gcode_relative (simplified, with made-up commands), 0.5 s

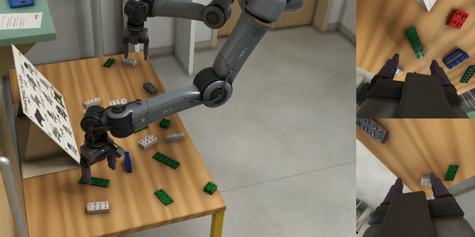R 406 -329 79, 0 0 -100, 98 -22 0, 73. L 540 347 63, 0 0 -100, -77 -64 0, 85. Base. Camera 436 1504 1183, -9 -78 -62, -100 9 3

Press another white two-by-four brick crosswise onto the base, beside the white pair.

T2 G91 G1 X6.2 Y89.5 Z-14.2 A-0.2 B-0.2 C-31.9 S85.0
